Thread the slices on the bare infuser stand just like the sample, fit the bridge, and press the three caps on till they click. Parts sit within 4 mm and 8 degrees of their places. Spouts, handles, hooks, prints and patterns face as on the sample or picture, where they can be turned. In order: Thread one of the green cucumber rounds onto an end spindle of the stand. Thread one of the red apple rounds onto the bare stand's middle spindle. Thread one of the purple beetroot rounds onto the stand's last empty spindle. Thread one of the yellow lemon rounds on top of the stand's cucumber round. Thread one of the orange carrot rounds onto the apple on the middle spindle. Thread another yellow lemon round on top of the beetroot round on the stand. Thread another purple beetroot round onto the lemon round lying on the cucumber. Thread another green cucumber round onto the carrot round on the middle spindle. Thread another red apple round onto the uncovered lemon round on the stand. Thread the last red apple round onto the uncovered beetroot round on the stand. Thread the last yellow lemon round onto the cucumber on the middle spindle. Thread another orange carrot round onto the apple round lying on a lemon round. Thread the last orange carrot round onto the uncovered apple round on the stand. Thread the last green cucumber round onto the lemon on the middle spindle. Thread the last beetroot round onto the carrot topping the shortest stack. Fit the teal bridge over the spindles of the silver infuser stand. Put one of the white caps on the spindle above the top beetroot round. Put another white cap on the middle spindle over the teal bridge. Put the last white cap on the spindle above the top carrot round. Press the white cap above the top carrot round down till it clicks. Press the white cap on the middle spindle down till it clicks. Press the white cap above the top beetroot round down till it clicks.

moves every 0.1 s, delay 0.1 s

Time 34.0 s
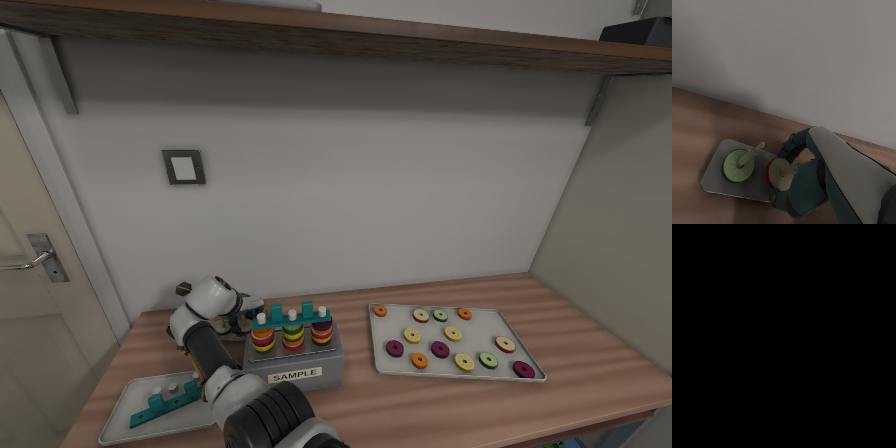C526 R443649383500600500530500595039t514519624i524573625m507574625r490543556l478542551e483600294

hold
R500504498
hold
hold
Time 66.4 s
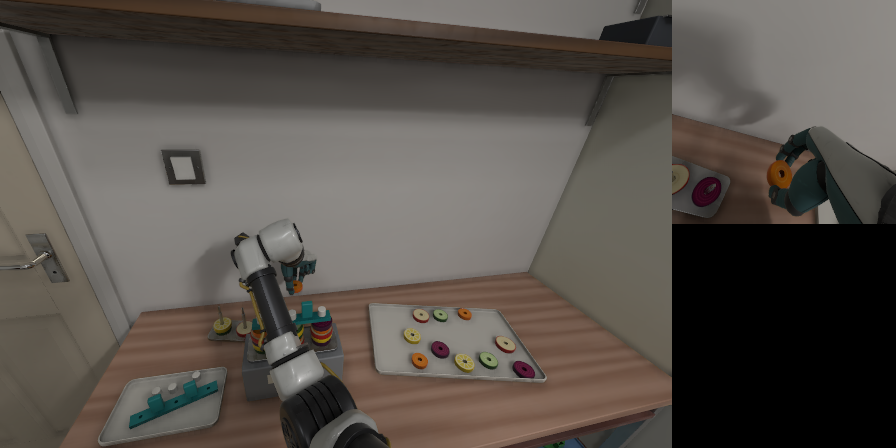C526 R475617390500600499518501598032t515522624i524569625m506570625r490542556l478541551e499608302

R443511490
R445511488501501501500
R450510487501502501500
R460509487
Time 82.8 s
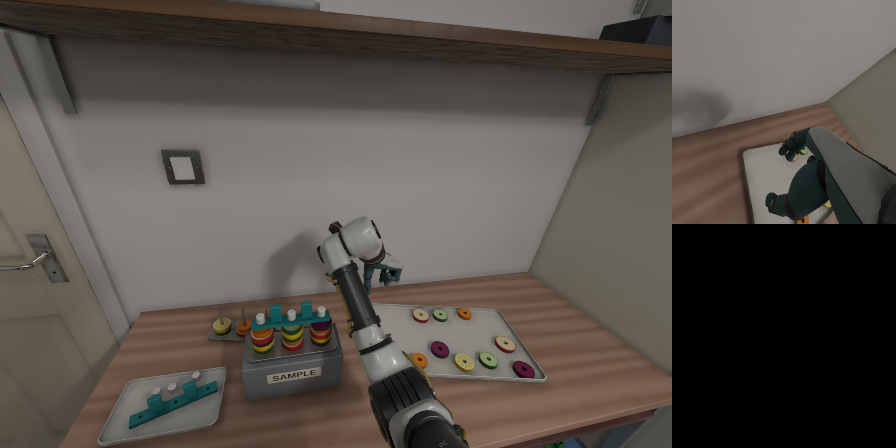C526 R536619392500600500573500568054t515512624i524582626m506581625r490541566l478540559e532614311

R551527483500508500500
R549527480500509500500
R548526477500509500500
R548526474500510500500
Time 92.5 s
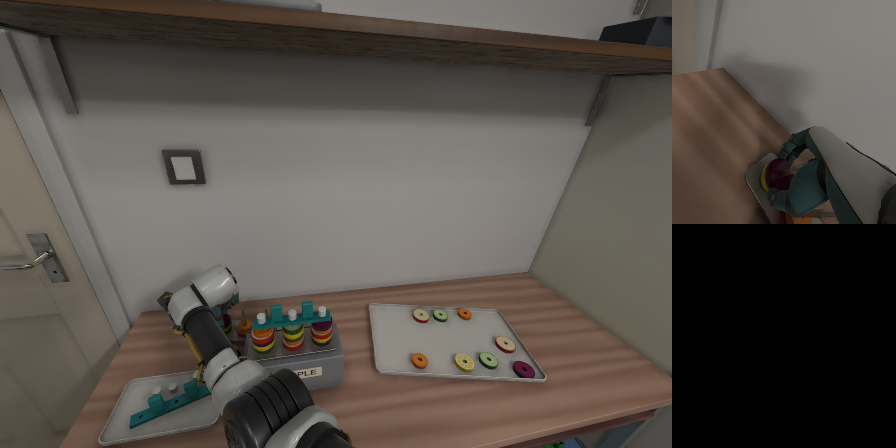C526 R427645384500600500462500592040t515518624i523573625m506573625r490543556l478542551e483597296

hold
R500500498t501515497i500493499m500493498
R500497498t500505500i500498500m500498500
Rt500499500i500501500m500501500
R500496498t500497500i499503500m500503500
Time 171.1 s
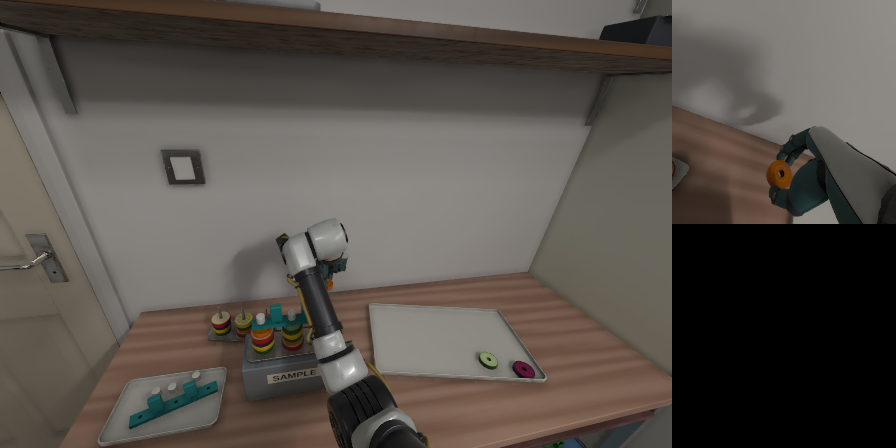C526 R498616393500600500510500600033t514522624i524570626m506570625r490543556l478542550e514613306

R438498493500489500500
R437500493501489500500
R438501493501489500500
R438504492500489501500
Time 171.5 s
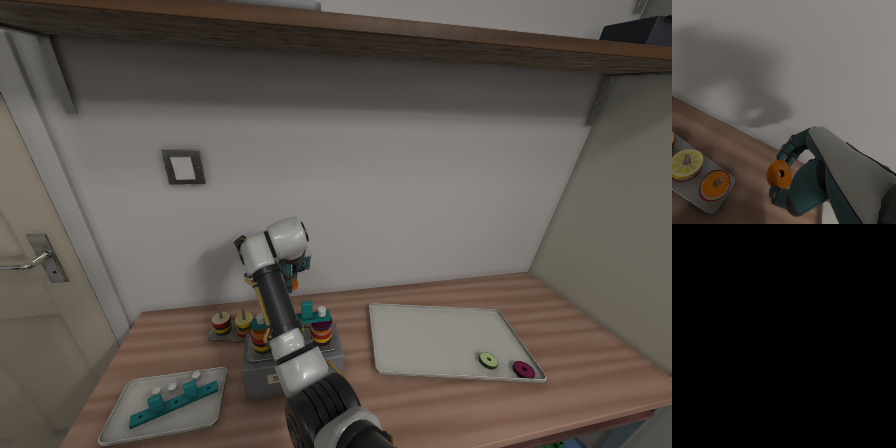C526 R475616391500600500496500600033t514522624i524570626m506570625r490543556l478542550e499607303

R439505492500488501500
R439508490500488501500
R440510489501487500500
R444511488501487500500
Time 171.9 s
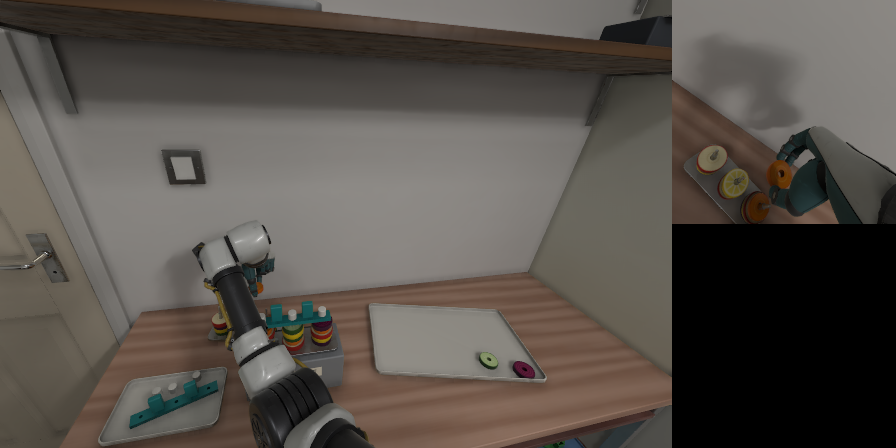C526 R448619388500600499479501598033t514522624i524570626m506570625r490543556l478542550e488600300

R451512488501488500500
R465511490500491501500
R478510492500494501500
R489505495
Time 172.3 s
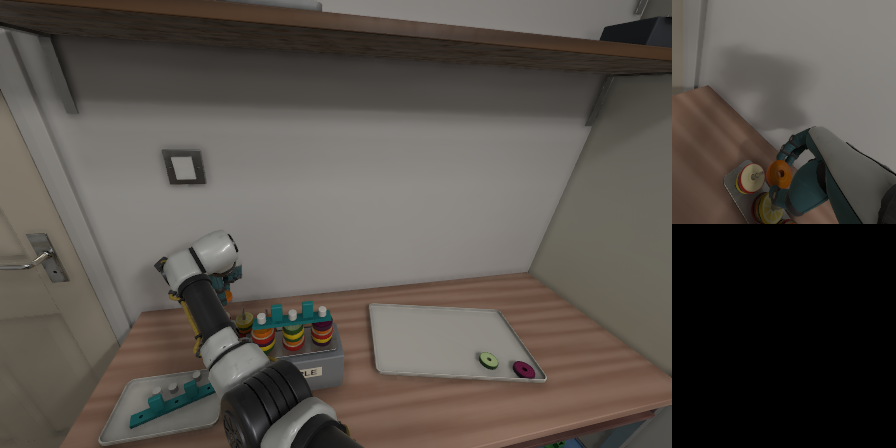C526 R430624385501600500464500593033t514522624i524570626m506570625r490543556l478542550e482593298

hold
hold
hold
hold
hold
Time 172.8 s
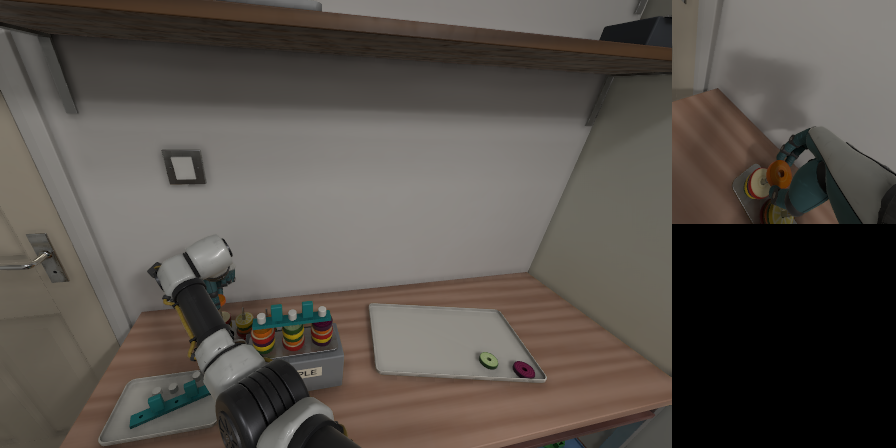C526 R427626384500600500462500592033t514522624i524570626m506570625r490543556l478542550e481593297

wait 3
R501504498
R501509498
R501514498
R500513498
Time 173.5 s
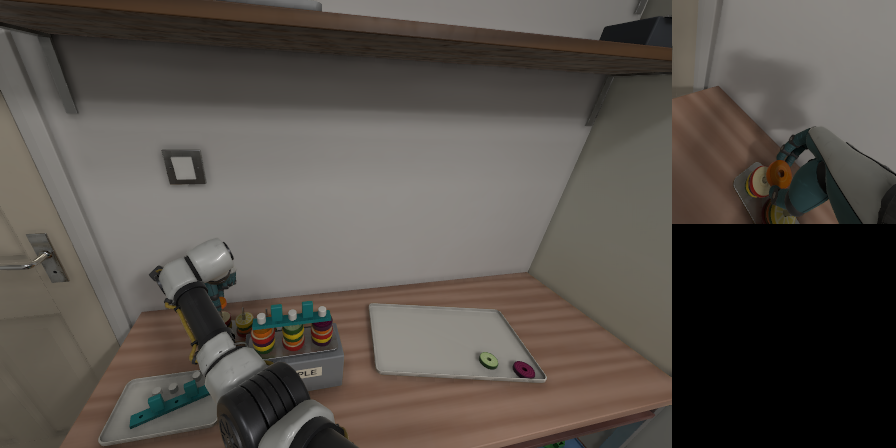C526 R427628384500600500462500592033t514522624i524570626m506570625r490543556l478542550e482594297

R500509498
hold
hold
hold
R500502498t502516497i499491498m500493498
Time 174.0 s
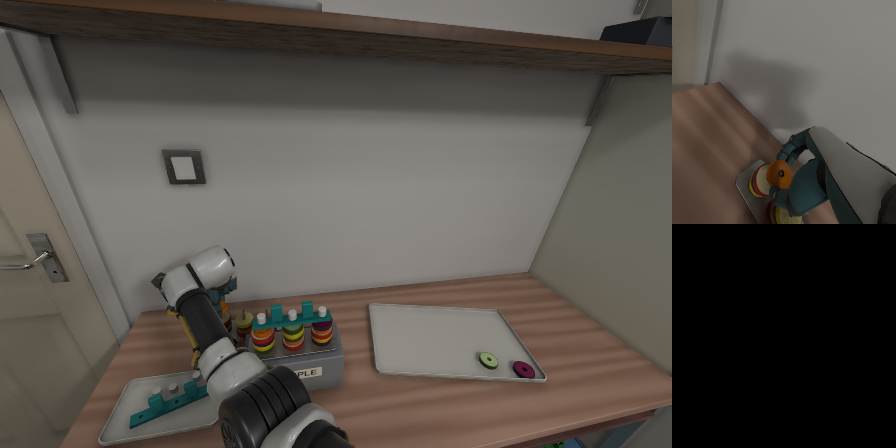C526 R427632383500600500462500592033t514522624i524570626m506570625r490543556l478542550e482595296

R500506497t502518496m500492498
R500511497t502519495i499489497m500491497
R500513498
R500515499
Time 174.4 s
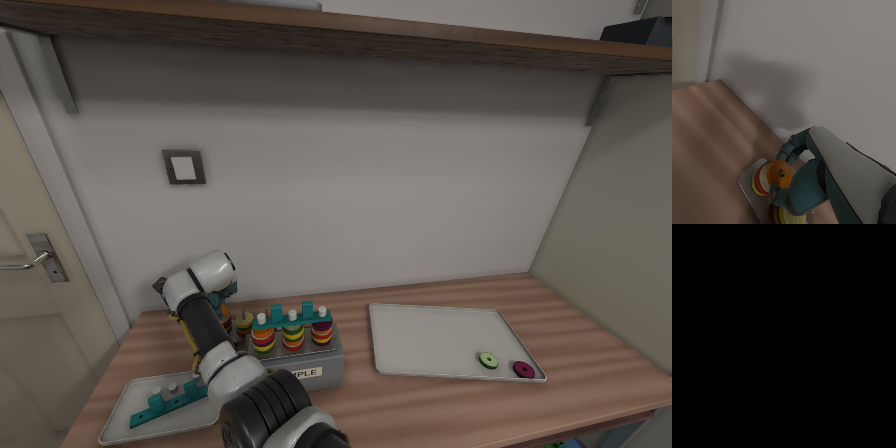C526 R427634383500600500462500592033t515522624i524570625m506570625r490543556l478542550e482596296

R500519498
R500518498m500492498
hold
hold
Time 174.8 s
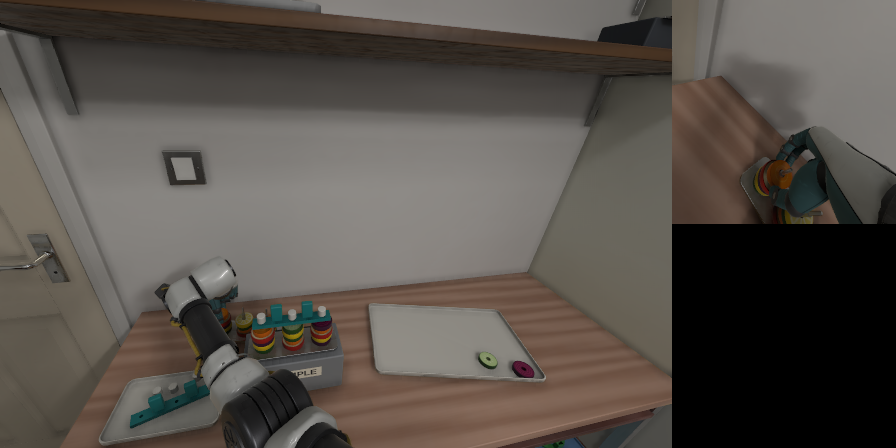C526 R427639384499600500462499592032t514522624i524569625m506569624r490543556l478542550e482597297

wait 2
R501502497t501510498i499495499m500496499
R501499497t500499500i500499500m500499500
Rt500498500i500502500m500502500
R500498498500500499500t500496500i500504500m500504500
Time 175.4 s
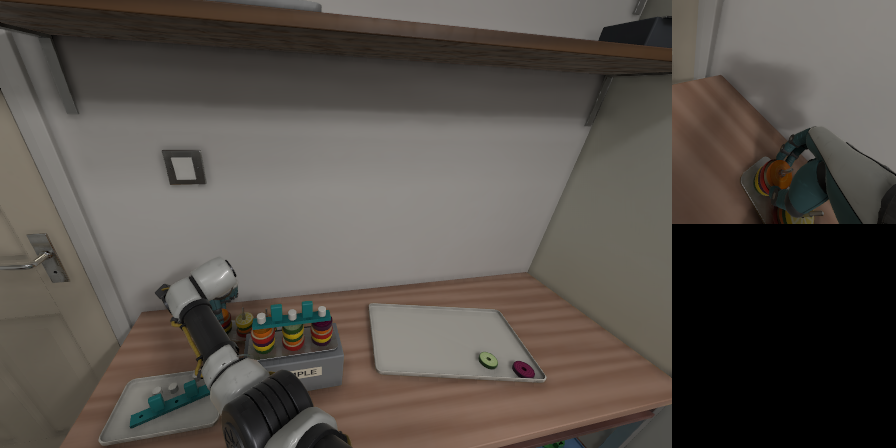C526 R427639384499600500462500592034t514521624i524570625m506570625r490543556l478542550e483597296

R500490497t500493500i500510500m500509500r500499502l500499501
R500479498t500493500i500510500m500511500r501497503l501498505
R500463498t501496500i500506500m500507500r500499505l500499504
R504455499500502500500m500502500r500499503l501498506
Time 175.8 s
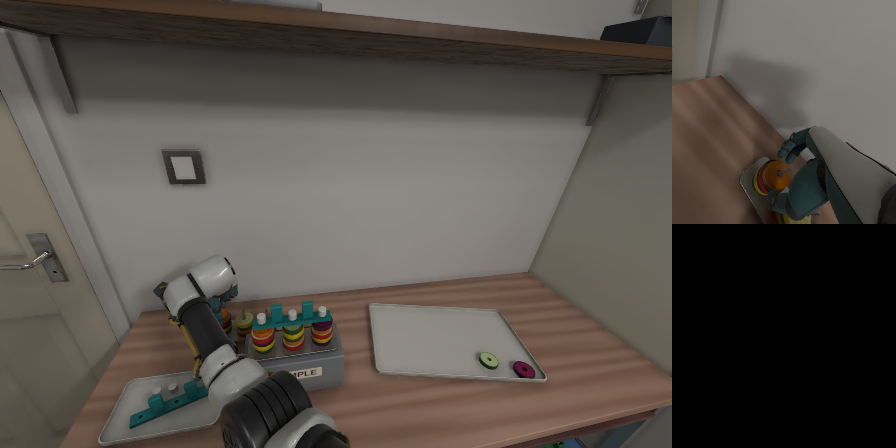C526 R427636383500600500462500592049t514514624i524578625m506578625r490542557l478541552e482597296

R522457502500508500500r500501505
R542468505500514500500r500499505l501499504
R558480507500518500500r500499505
R562486506500518500500
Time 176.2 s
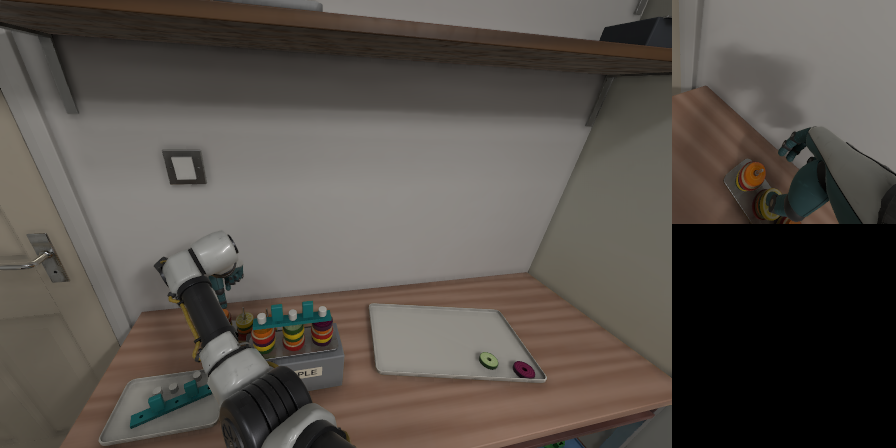C526 R432623384500600500467500595052t515513624i524580625m506580625r490541562l478539557e483597297

R564491504500518499500
R564493503499518499500
R564494502499517500500
R565494502500517500500
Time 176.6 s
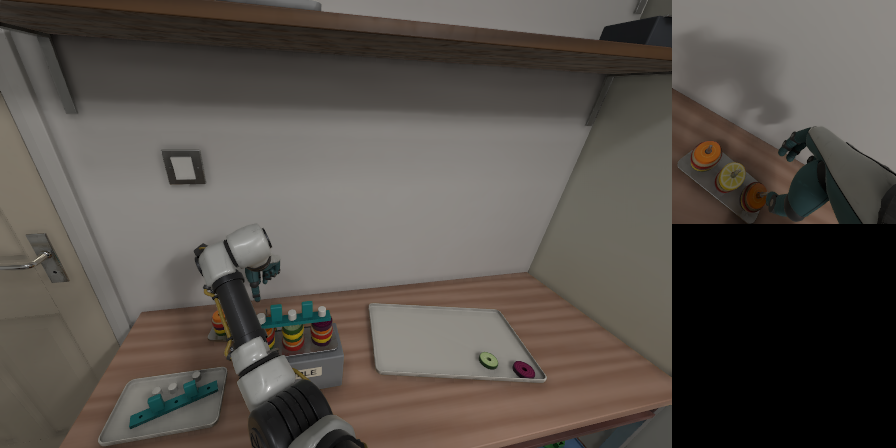C526 R458618386500600500493500600052t515513624i524580625m506580625r490540566l479539559e491605298

R565496501500517499500
R564497501500517499500
R564498500500517499500
R564498500500516500500
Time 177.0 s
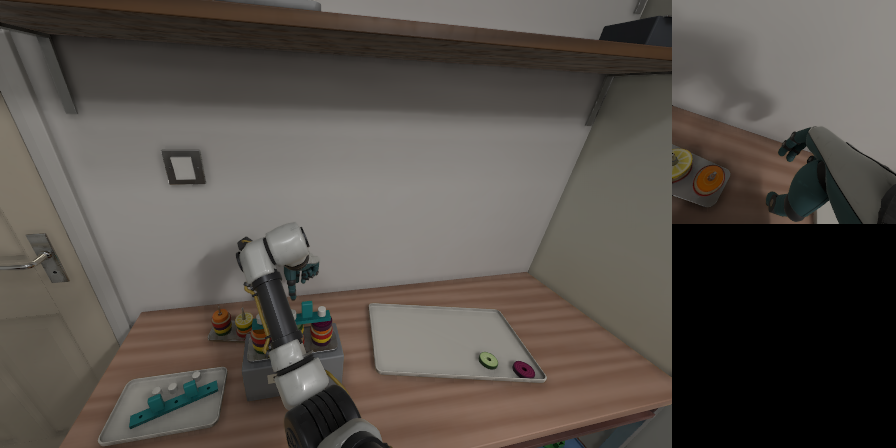C526 R480617387500600500513500599052t515513624i524580625m506580625r490540566l479539559e502612301

R564500500499516500500
R564501500499517499500
R564503500500518499500
R564504500500518499500
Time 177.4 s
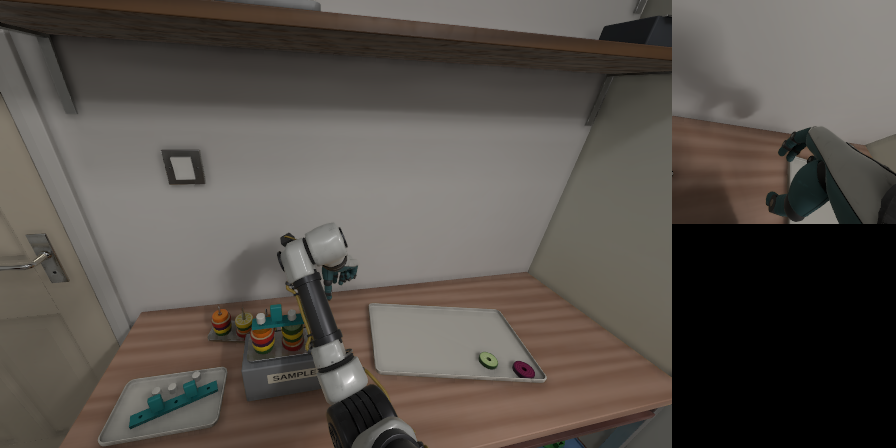C526 R504617388499600500534500594052t515513624i524580625m506580625r490540566l479539559e518617305

R564506500500518500500
R564507501500518500500
R563509500500518500500
R562510500500518499500
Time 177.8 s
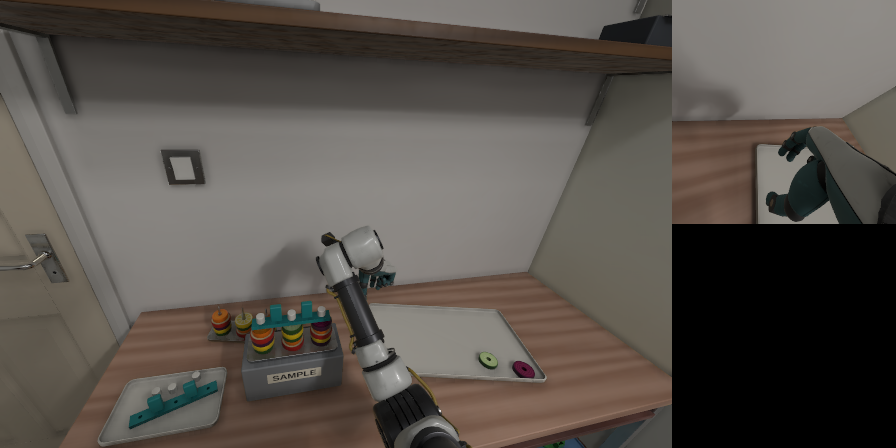C526 R528619388500600500555500584052t515513624i524580625m506580625r490540566l479539559e537619307

R562512500500518499500
R562514500500519499500
R562516500500519500500
R561517500500519500500
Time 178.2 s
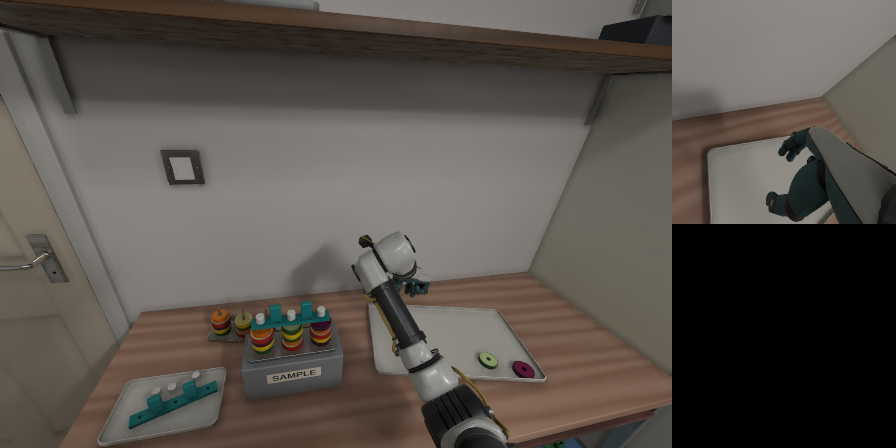C526 R552624389500600500573500568052t515513624i524580625m506580625r490540566l479539559e557617306

R560518500500519500500
R560520499500519499500
R560521498500518499500
R558522497500518499500
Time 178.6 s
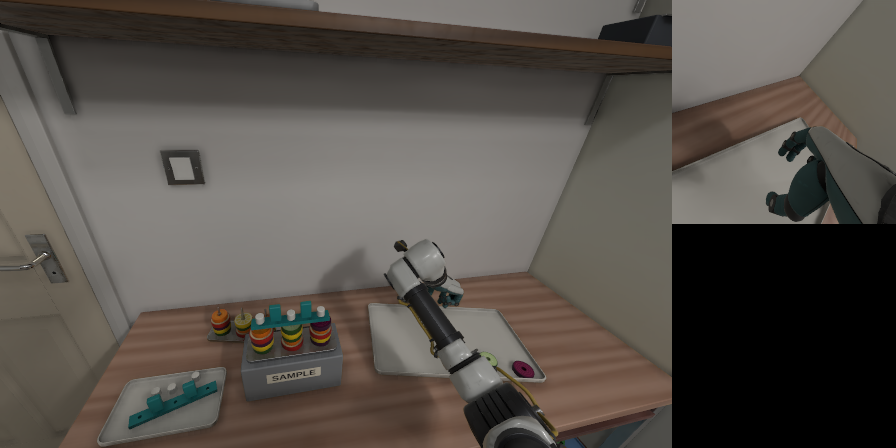C526 R578632390500600500589501545052t515513624i524580625m506580625r490540566l479539559e572612304

R555522496501517500500
R547521495501514500500
R535517494500510499500
R523512494500507499500
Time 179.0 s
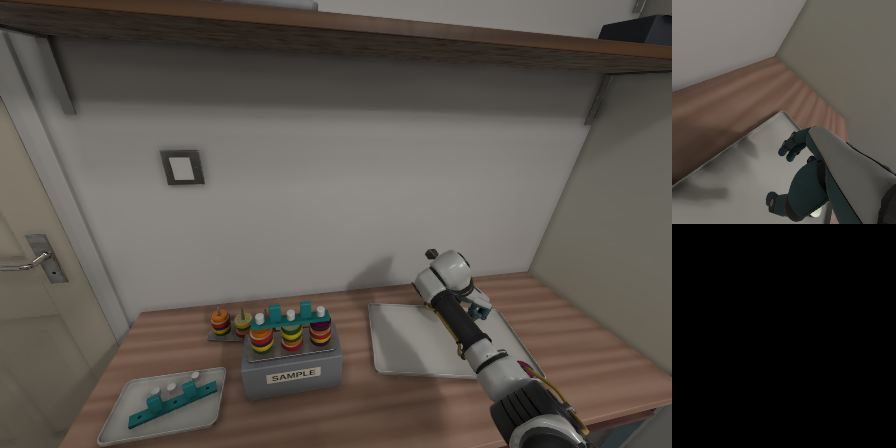C526 R597640389499600500596500527052t515513624i524580625m506580625r490540566l479539559e580608302

R510505495
hold
R500498498
hold
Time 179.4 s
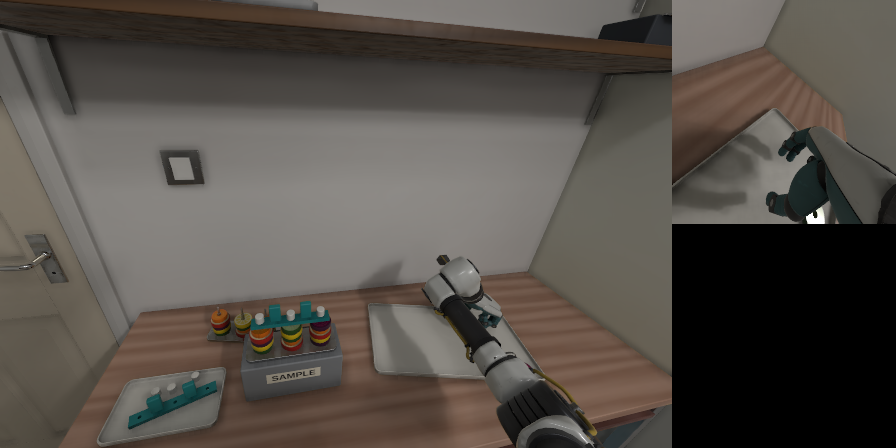C526 R605645388500600500598500519052t515513624i524580625m506580625r490540566l479539559e581607301

hold
B501504496
B502516486
B504532472
B506545461
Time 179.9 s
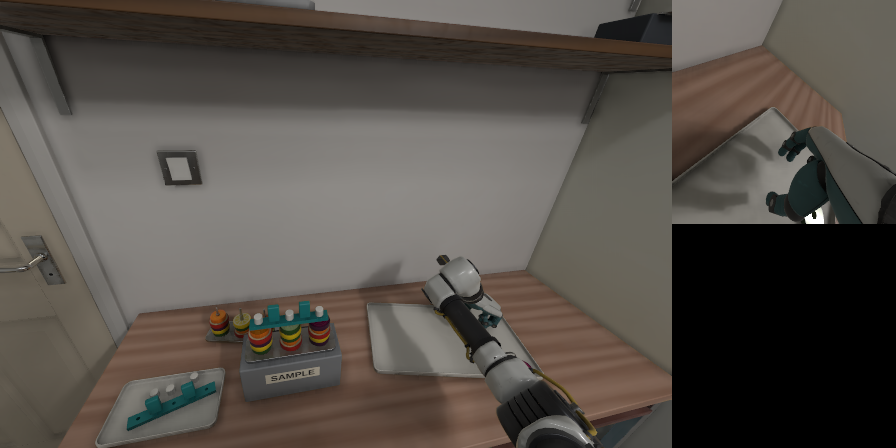C526 R604646387500600500598500519052t515513624i524580625m506580625r490540566l479539559e579607300

B507548458
B506541465
B504525478
hold
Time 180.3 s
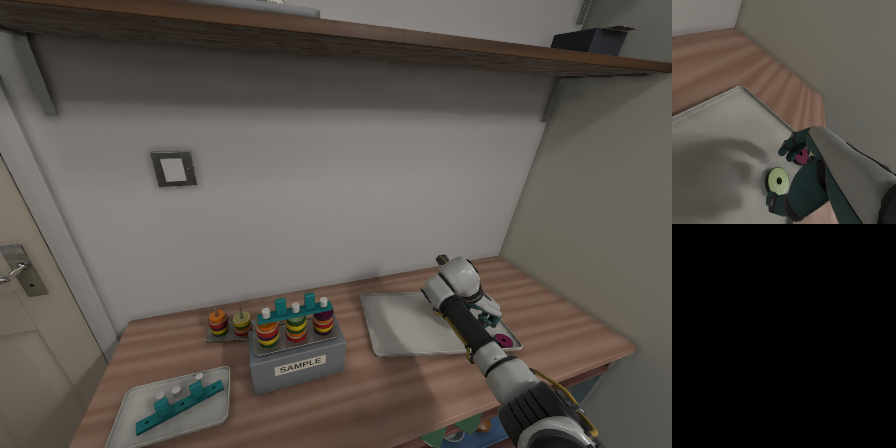C526 R605644388501600500598499519052t515513624i524580625m506580625r490540566l479539559e581607301

hold
hold
hold
hold
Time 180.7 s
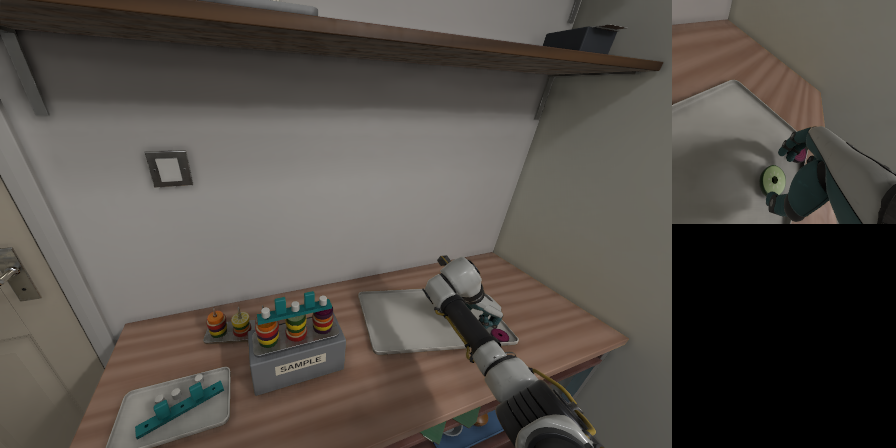C526 R605646388500600500598500519052t515513624i524580625m506580625r490540566l479539559e580607301

hold
hold
hold
hold
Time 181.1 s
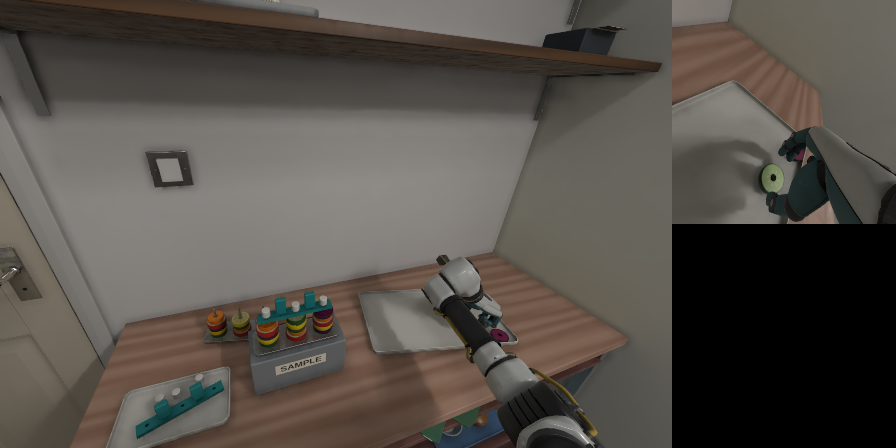C526 R605645388500600500598500519052t515513624i524580625m506580625r490540566l479539559e581607302

hold
hold
R498501497
R496506496500501500500
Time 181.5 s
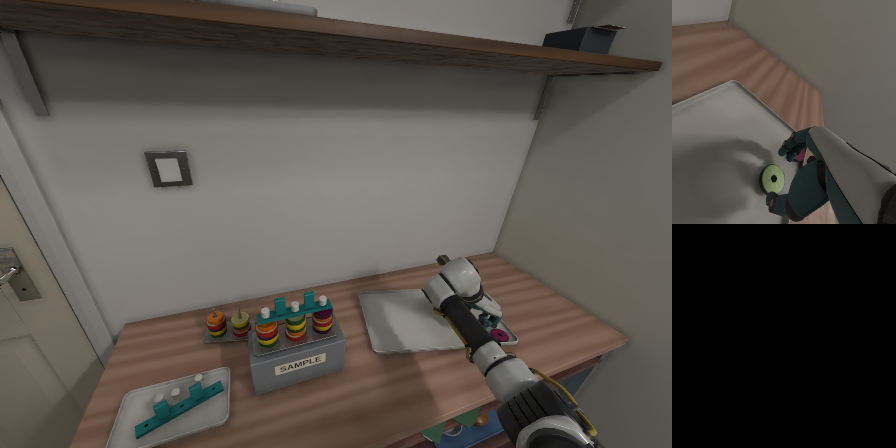C526 R605645388500600500598500519052t515513624i524580625m506580625r490540566l479539559e581607301

R496510497
R498511498
R499507499
hold
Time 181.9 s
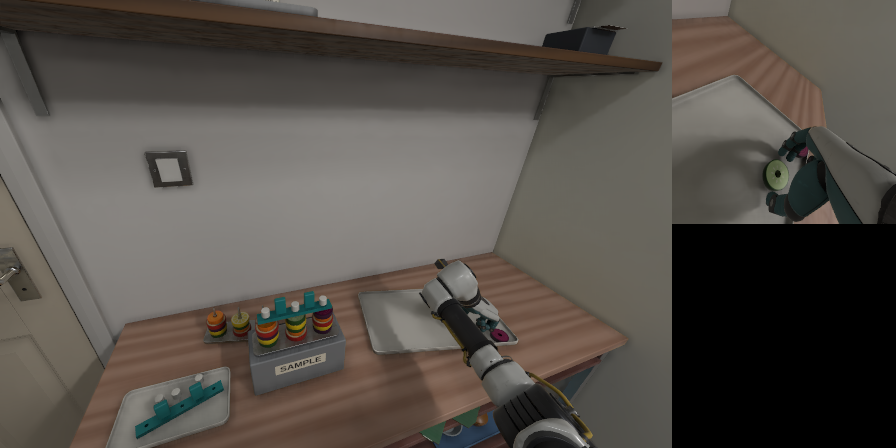C526 R604649387500600500598500518052t515513624i524580625m506580625r490540566l479539559e580609301

R500498498
hold
hold
R500499499t500505500i500495500m500496500
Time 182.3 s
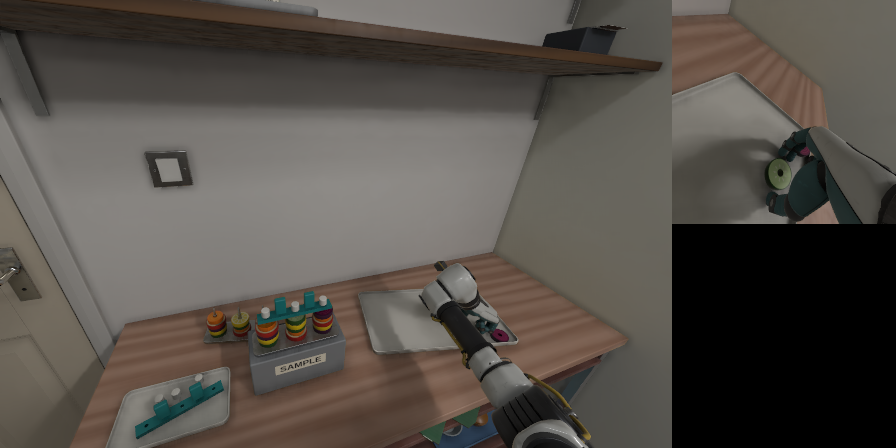C526 R604650387500600500598500518052t515513624i524580625m506580625r490540566l479539559e579609301

hold
Ri500495500m500496500
Rt500504500i500495500m500496500
R499498498i500495500m500496500
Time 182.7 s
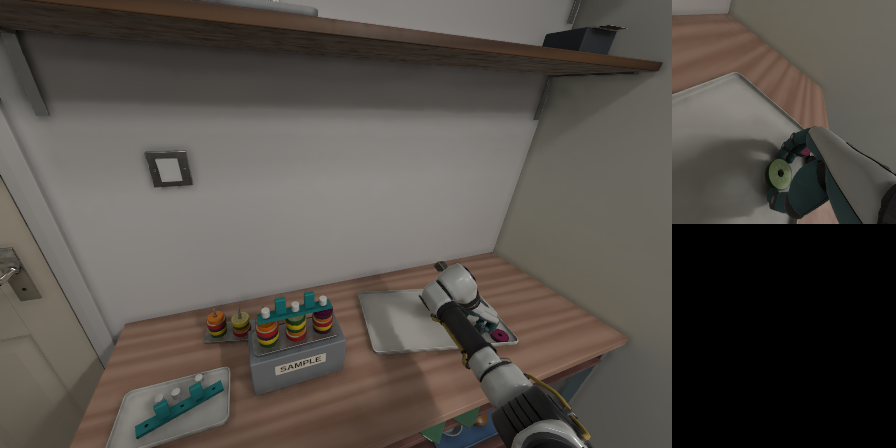C526 R604650387500600500598500518044t515517624i524576625m506577625r490540566l479539559e579609301

R499497498t500503500i500495500m500496500
R499490498t500499500i499501500m500496500
R498481499m500496500
R492469501501498500500t500504500i499498500m501500500
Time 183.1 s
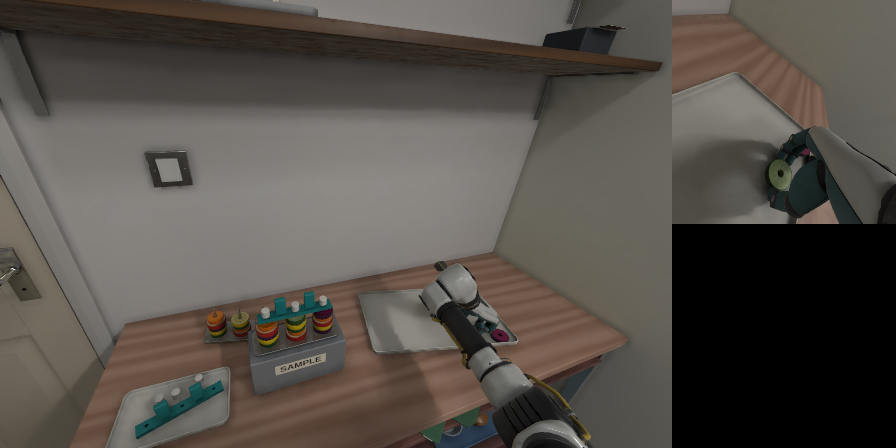C526 R604650387500600500598500518039t515518624i524572625m506573625r490540566l479539559e580609301

R481463503500495500500t500510499i500494499m500499499r500501498l500500498
R465465507500491500500t501514498i500492499m500498499r500500497l501500497
R451472509500487500500t501508499i500496499
R442478510500485500500t501508499i499495499m500496499r500500497l501501497
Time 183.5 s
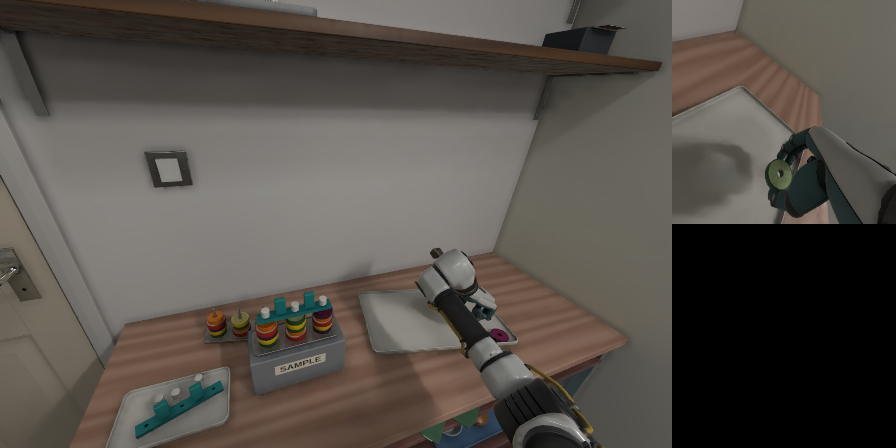C526 R598638389500600500597500523037t515520624i524572625m506572625r490541564l479539558e579607303

R440481509500484500500r500500497
R440482508500484500500i499494499l500500498
R440483506500483501500t501508499r500500497l500500498
R440482505500483501500l500500498
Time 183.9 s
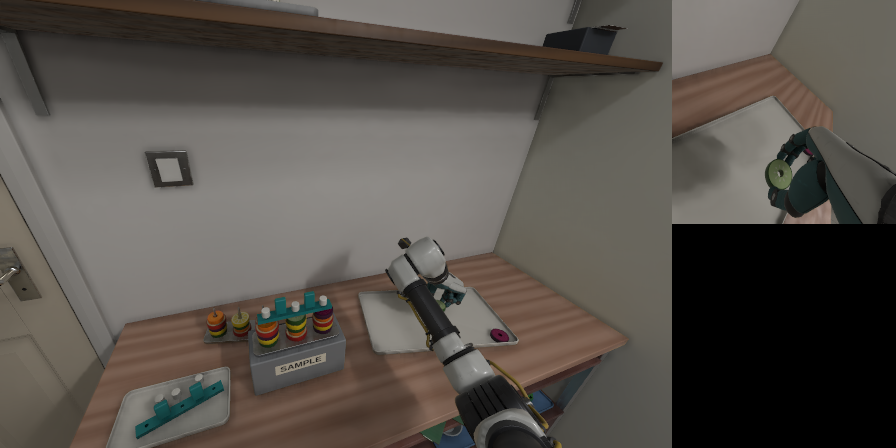C526 R579632392500600500592500540037t515520624i524571625m506572625r490540561l479540555e566612307

R439482505500483500500t501509498r500501497l500501498
R439482504500483500500l500501498
R439483503500484500500r500501498
R439484502500484500500t501510499m500496499l500501499
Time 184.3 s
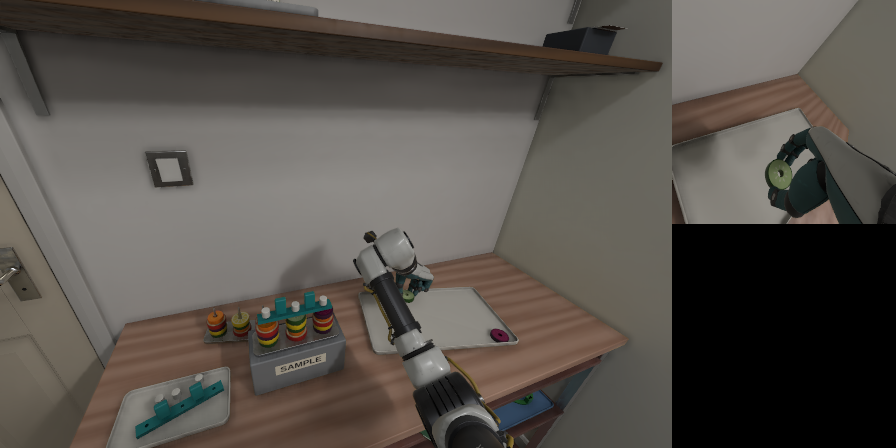C526 R553625395500600500579500562036t515520624i523571625m506572625r490541558l479541552e549614310

R439484501500484500500r500501499
R439485500500484501500
R439486499501484501500
R438488499501484501500t502510498i500494499r499501499
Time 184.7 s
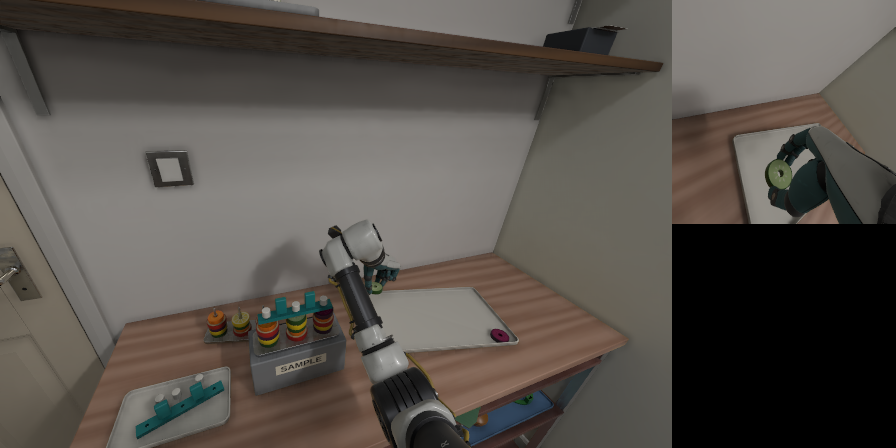C526 R530620396500600499564500577036t515520624i523571625m506572625r490542557l478541551e531613311

R438489498500485500500t502511498
R439490497500485500500
R438492495500485500500
R438494494501485500500
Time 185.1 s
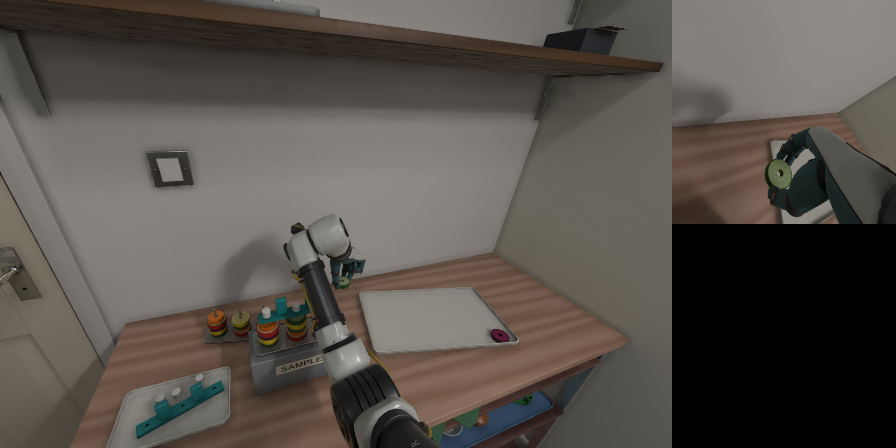C526 R510616396500600500550500587036t516521624i524571625m506572625r490542556l478542551e515610309

R438497493500485500500
R439498492500485501500
R439501491500485501500
R439503490501485501500
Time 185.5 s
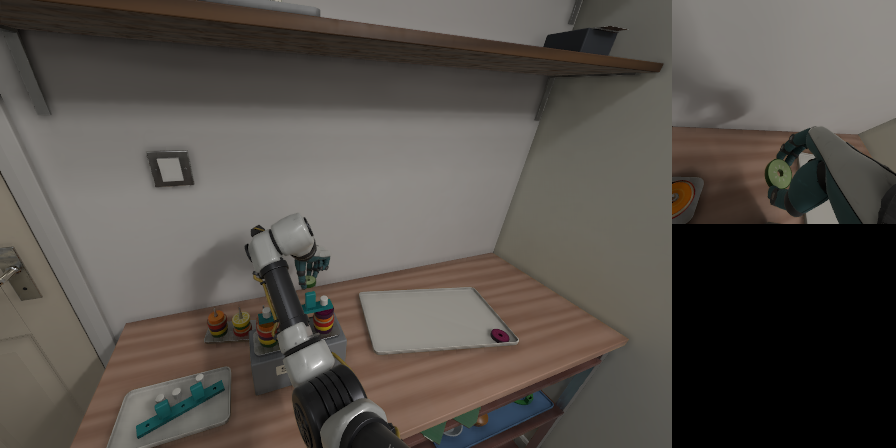C526 R486615394501600500531500595036t516521624i524571625m507572625r490542556l478542551e501606305

R439506489501485500500
R439508487500485500500
R441511485500486500500
R446513484500486501500
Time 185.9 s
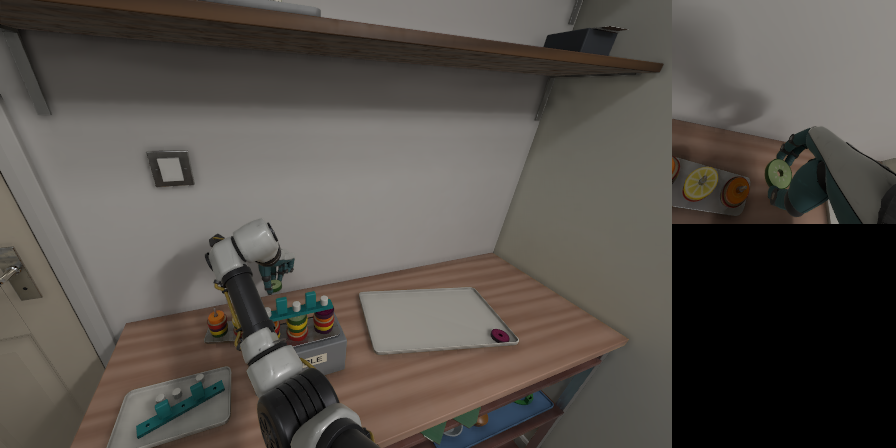C526 R461618390501600500510500600036t516521624i524571625m507572625r490542556l478542551e491602300

R455514484501488501500
R467513486500491501500
R479511488500494500500
R490506493
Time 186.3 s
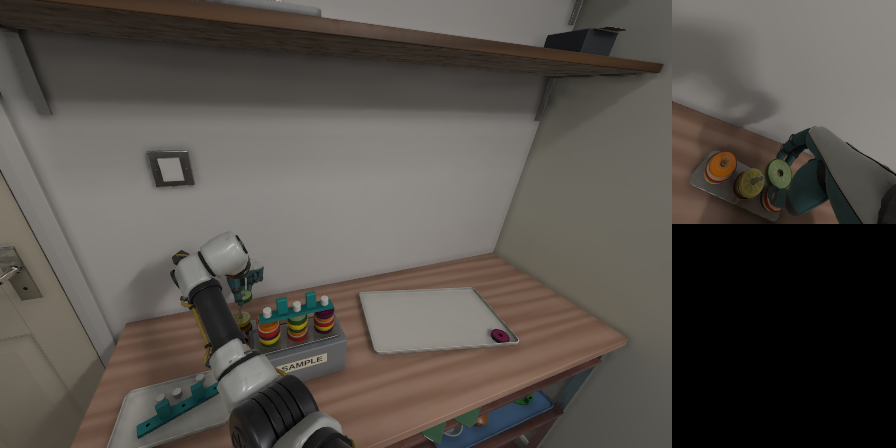C526 R443623385500600500494500600036t516521624i524571625m507572625r490542556l478542551e484600296

hold
hold
hold
R502503500
R504509500
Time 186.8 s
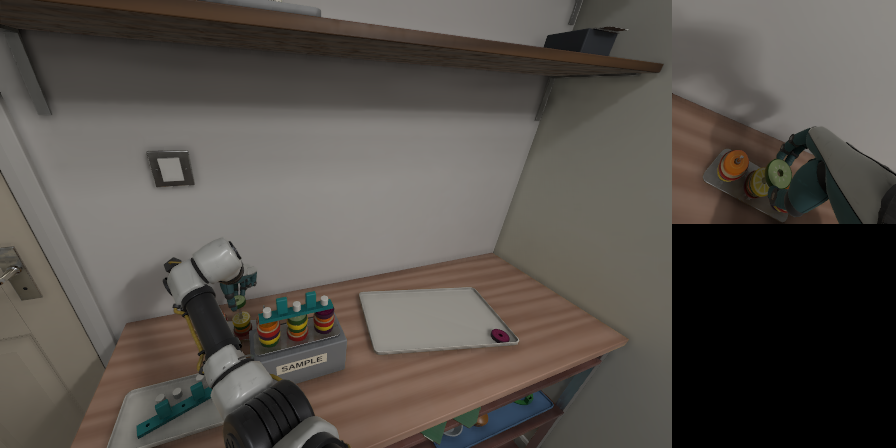C526 R440625383500600500491500600036t516521624i524571625m507572625r490542556l478542551e483600294

R504514500500499500500
R502514499
R500509498
hold
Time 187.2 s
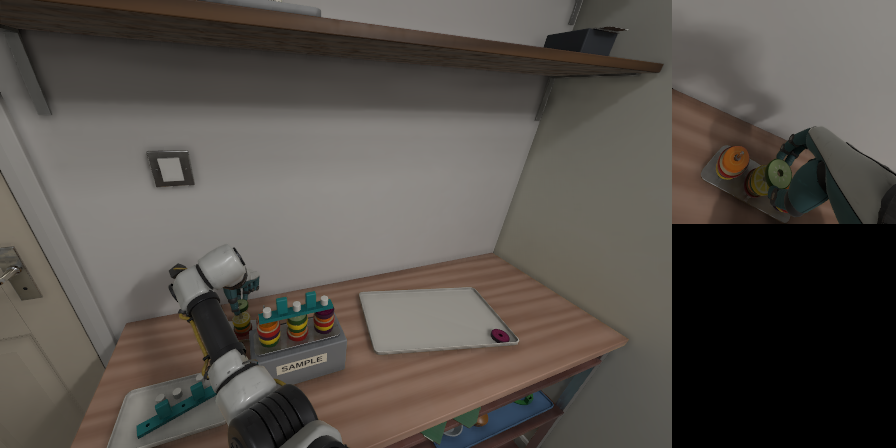C526 R441629384500600500491500600036t516521624i524571625m507572625r490542556l478542551e485602294

hold
R500498499
R500498499
R500500499t501516496i498491498m499493498
R500503499t502518496i498490498m499492498
R500509499t502519496i498488498m500491498
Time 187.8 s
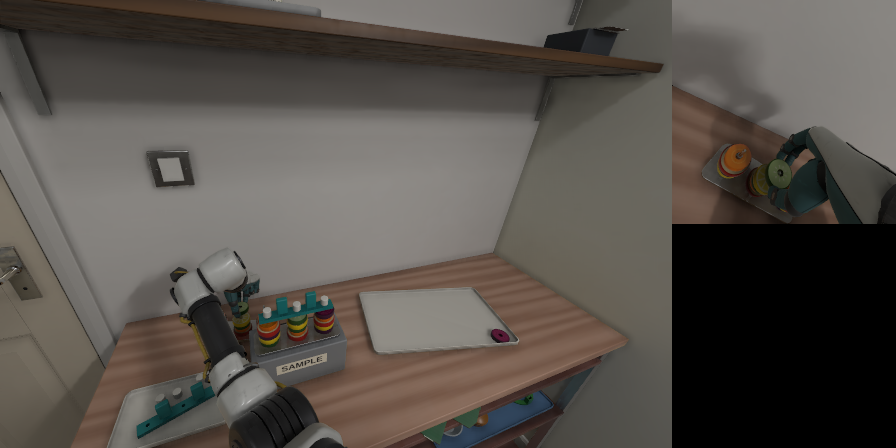C526 R441632384500600500490500600036t516521624i524571625m506572625r490542556l478542551e485603294

R500513499
R500515498t501518496
R500518498t501519496
R500520497
